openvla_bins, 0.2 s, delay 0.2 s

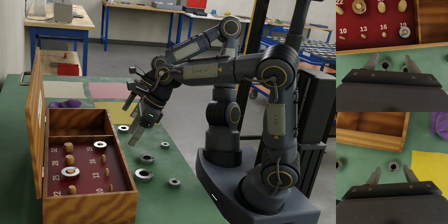R -155 -3 1391, -54 84 3, -52 -37 77, 65. L -112 74 1080, -52 81 26, -13 -38 92, 75. Base. Camera 616, 12 -92 -37

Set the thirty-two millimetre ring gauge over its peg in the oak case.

128 128 128 128 128 128 150 140 142 129 129 126 124 182 128 128 128
